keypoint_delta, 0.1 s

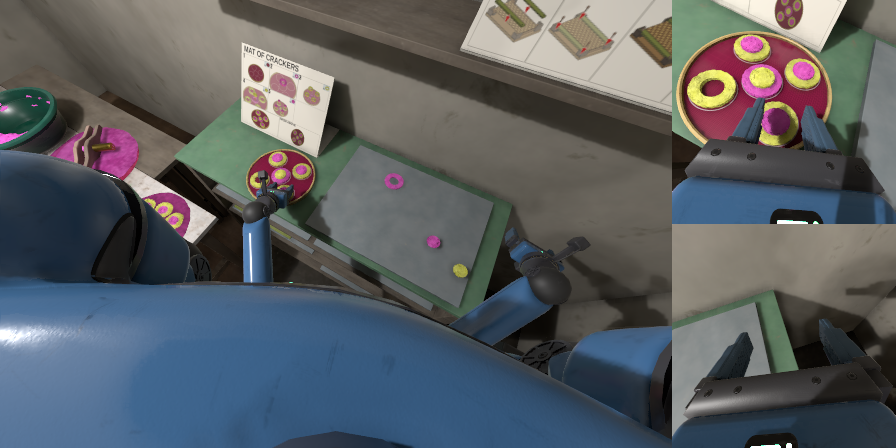R 550 612 222, 52 59 62, 77 0 -64, 94. L -196 714 479, 15 58 80, 98 0 -18, 53. Camera 772, 0 91 42, 100 0 0

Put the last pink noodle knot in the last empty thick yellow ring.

R500500500 L535483486519500488523500503
